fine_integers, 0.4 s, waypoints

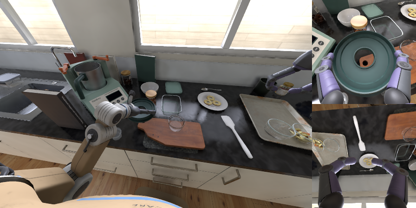R 483 -323 344, 17 0 -98, 0 100 0, 34, tips 0 -26 130, 0 25 130. L 465 202 154, 78 -10 -62, -14 -99 -1, 126, tips 0 83 141, 0 -82 141. Base. Head 14 43. Camera 97 20 559, 71 18 -69, 25 -97 0
48279,-32270,34417,-2,29669,65,3438,0,-2600,13020,0,2498,13039,46505,20249,15404,27684,-1977,13519,12610,0,8279,14070,0,-8208,14101,0,0,0,2500,7520

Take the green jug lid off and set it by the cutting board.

48276,-32308,34404,-4,29665,44,3461,0,-2632,12988,0,2518,13088,44263,16224,9406,27355,-3337,12765,12610,0,6150,14790,0,-4736,15014,4,-21,-1,2473,7512
